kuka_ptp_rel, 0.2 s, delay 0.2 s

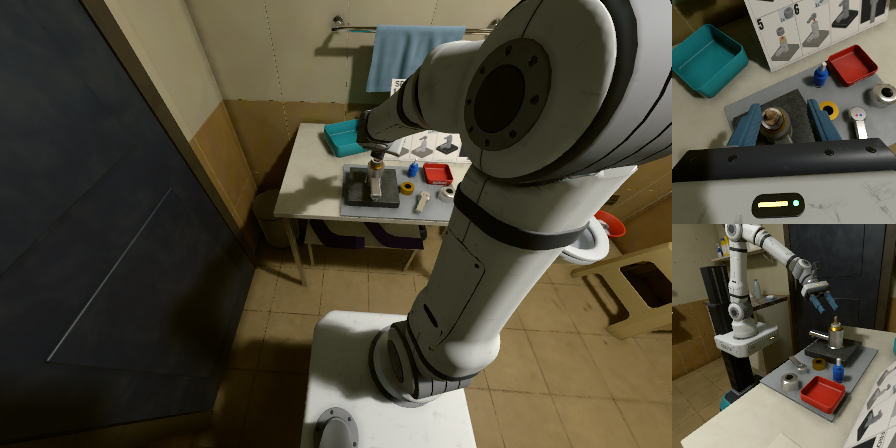R joints -15 8 121 -75 27 -80, 607 41 209, 70 -28 -65, -37 -93 -1, 54. Torso joints 379. Base. Camera -3 155 622, 59 4 -80, 7 -100 0

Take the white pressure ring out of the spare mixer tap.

PTP_REL {A1 -0.15, A2 0.23, A3 1.04, A4 -6.39, A5 -0.25, A6 5.50}
